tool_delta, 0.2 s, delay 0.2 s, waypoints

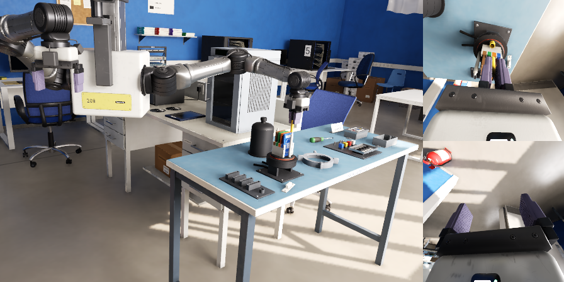R -404 157 932, 0 100 0, 100 0 -2, 94. L 375 343 1443, 1 100 0, 63 -1 -78, 10. Base. Camera 575, 1 30 95, 100 -5 0

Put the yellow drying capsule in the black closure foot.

R500500500 L500500525501500499490 B500500500
